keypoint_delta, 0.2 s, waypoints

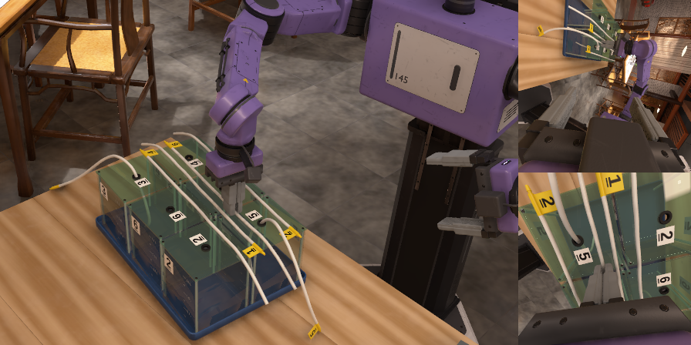R -10 809 1010, 0 100 0, -84 0 -54, 5. L 309 612 818, -65 44 62, -27 -89 36, 94. Camera 966, 3 59 81, 100 -5 0

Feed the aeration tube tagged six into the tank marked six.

R500500500496500497504500502 L500500500
